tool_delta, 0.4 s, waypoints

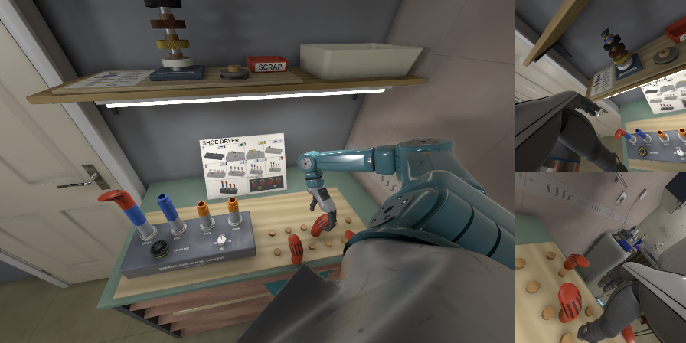R 238 549 386, -1 100 0, 41 0 -91, 75, tips 15 1 124, 21 91 126, 4 92 125. L -192 -52 247, 0 100 0, 67 0 -74, 96, tips 15 12 123, 21 -106 124, 4 -106 125. Base. Camera 679, 0 64 77, 100 0 0

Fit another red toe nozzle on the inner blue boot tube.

R510500504499501496499t500500500i500500500m500499500 L500500500 B500500500
